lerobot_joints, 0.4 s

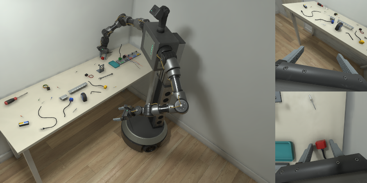R joints 51 71 -90 79 -44 1 -126, 412 -573 24, 13 12 -98, 67 -74 0, 54. L joints -9 63 -21 109 -17 -6 -127, 467 370 122, 68 -47 -55, -55 -83 3, 110. Torso joints 860. Base. Camera 790 1438 1404, -30 -68 -67, -95 29 12
{"right_j1.pos": 51.4, "right_j2.pos": 70.9, "right_j3.pos": -89.6, "right_j4.pos": 79.1, "right_j5.pos": -43.8, "right_j6.pos": 0.8, "right_j7.pos": -126.3, "right_grip.pos": 49, "left_j1.pos": -9.2, "left_j2.pos": 62.8, "left_j3.pos": -20.9, "left_j4.pos": 109.3, "left_j5.pos": -17.2, "left_j6.pos": -5.6, "left_j7.pos": -127.0, "left_grip.pos": 100, "t1.pos": 860.4, "forward.pos": 0.0, "left.pos": 0.0, "turn_left.pos": 0.0}

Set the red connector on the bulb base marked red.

{"right_j1.pos": 50.9, "right_j2.pos": 70.6, "right_j3.pos": -89.7, "right_j4.pos": 78.5, "right_j5.pos": -43.1, "right_j6.pos": 0.9, "right_j7.pos": -126.6, "right_grip.pos": 13, "left_j1.pos": -9.2, "left_j2.pos": 62.8, "left_j3.pos": -20.9, "left_j4.pos": 109.3, "left_j5.pos": -17.2, "left_j6.pos": -5.6, "left_j7.pos": -127.0, "left_grip.pos": 100, "t1.pos": 860.4, "forward.pos": 0.0, "left.pos": 0.0, "turn_left.pos": 0.0}
